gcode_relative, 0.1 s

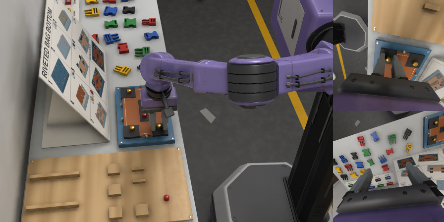R 597 -266 1104, 0 0 -100, 0 100 0, 94. L 488 146 892, 0 0 -100, 100 7 0, 22. Base. Camera 510 1043 1848, -3 -70 -71, -100 4 1

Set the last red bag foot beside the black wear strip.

T2 G91 G1 X-0.1 Y1.9 Z6.2
